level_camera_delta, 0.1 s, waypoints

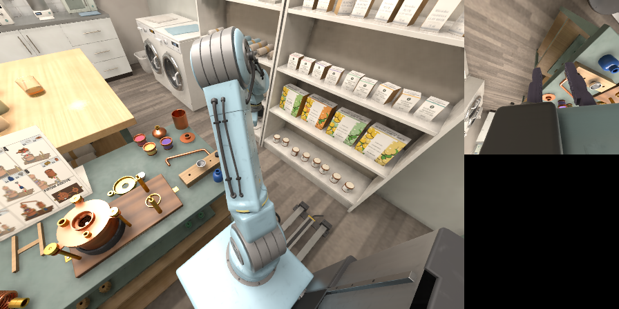R 83 491 607, 0 100 1, -13 1 -99, 34. Base. Camera 643, 0 75 66, 100 0 0

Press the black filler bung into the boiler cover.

R473512486500454500500 B500501500
